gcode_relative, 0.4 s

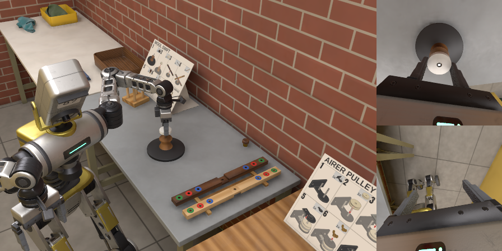R 322 -297 285, 0 0 -100, 0 -100 0, 110. L 129 465 120, 0 0 -100, 71 -71 0, 55. Base. Camera 1026 -633 1093, -48 68 -56, 81 58 1

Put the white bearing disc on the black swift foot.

T2 G91 G1 X0.2 Y0.0 Z-10.4 A0.3 B-0.4 C0.0 S44.7
